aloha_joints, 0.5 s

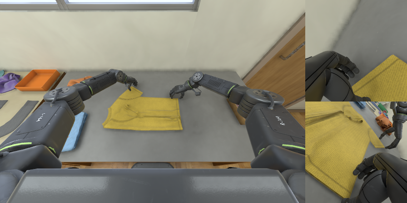R joints 69 36 -93 60 125 -55 -82, 572 -170 806, 0 5 -100, 7 100 5, 47, tips 13 10 104, 18 69 105, 3 70 105, -11 70 102, -24 72 91. L joints 69 26 -88 52 87 -37 -13, 671 151 807, -1 1 -100, -81 58 2, 48, tips 13 -9 104, 18 -70 106, 3 -70 105, -10 -71 102, -22 -69 93. Torso joints 725. Base. Head 0 54. Camera 128 0 1385, 58 0 -82, 0 -100 0
[1.196, 0.449, -1.530, 0.900, 1.521, -0.643, -0.234, 0.60, 0.013, -0.009, 0.104, 0.018, -0.070, 0.106, 0.003, -0.070, 0.105, -0.010, -0.071, 0.102, -0.022, -0.069, 0.093, 1.210, 0.625, -1.621, 1.042, 2.189, -0.959, -1.426, 0.59, 0.013, 0.010, 0.104, 0.018, 0.069, 0.105, 0.003, 0.070, 0.105, -0.011, 0.070, 0.102, -0.024, 0.072, 0.091, 0.725, 0.000, 0.000, 0.000, 0.000, 0.951]

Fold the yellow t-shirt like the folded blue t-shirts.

[1.171, 0.437, -1.521, 0.871, 1.528, -0.627, -0.262, 0.60, 0.013, -0.009, 0.104, 0.018, -0.070, 0.106, 0.003, -0.070, 0.105, -0.010, -0.071, 0.102, -0.023, -0.072, 0.092, 1.186, 0.600, -1.619, 1.012, 2.180, -0.949, -1.439, 0.59, 0.013, 0.010, 0.104, 0.018, 0.069, 0.105, 0.003, 0.070, 0.105, -0.011, 0.070, 0.102, -0.024, 0.072, 0.091, 0.725, 0.000, 0.000, 0.000, 0.001, 0.950]
